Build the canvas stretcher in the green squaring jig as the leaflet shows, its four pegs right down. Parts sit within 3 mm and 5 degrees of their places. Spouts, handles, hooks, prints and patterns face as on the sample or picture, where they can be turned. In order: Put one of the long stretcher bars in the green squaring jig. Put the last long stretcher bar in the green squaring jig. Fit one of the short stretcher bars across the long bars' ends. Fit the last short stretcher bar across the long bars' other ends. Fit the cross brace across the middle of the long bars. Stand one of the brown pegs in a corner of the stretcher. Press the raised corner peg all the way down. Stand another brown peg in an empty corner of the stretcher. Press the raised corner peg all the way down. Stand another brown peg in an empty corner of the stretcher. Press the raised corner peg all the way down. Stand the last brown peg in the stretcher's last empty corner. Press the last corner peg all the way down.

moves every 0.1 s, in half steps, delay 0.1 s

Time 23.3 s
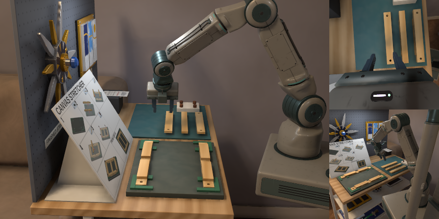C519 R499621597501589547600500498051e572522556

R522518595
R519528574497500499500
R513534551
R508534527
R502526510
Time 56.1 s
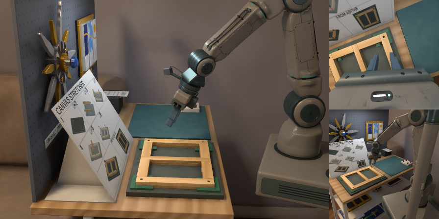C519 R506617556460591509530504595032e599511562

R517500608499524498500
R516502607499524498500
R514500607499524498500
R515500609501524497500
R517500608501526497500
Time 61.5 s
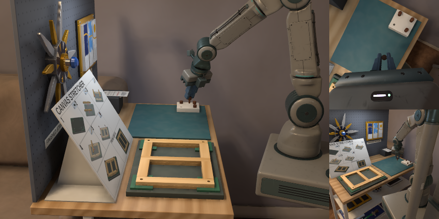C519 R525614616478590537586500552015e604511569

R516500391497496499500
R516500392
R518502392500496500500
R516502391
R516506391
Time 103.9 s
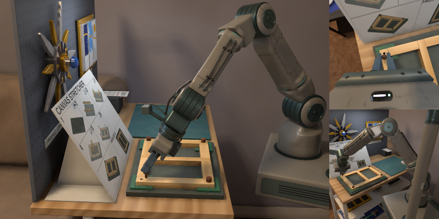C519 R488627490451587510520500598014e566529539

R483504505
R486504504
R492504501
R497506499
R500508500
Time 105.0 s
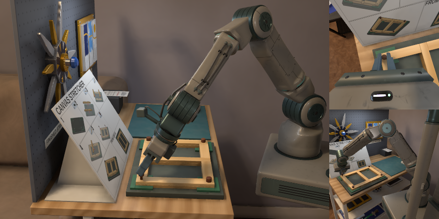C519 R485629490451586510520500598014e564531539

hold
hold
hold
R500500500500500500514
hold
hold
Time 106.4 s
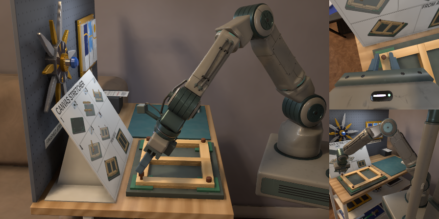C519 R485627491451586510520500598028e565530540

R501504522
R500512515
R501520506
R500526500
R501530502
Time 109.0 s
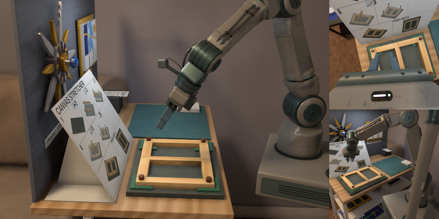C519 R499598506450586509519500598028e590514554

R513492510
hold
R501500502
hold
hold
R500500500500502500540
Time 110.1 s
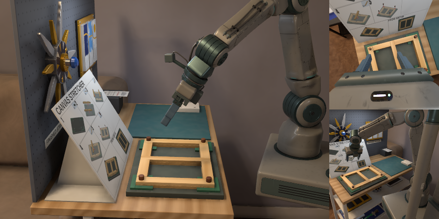C519 R503596508451587510520500598075e594513555

hold
hold
hold
hold
hold
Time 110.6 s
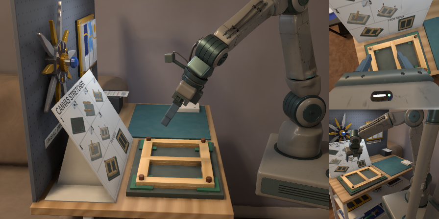C519 R503596508451587510520500598075e594513555

hold
hold
hold
hold
hold
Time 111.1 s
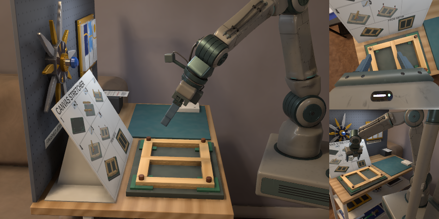C519 R503596508451587510520500598075e594513555

done
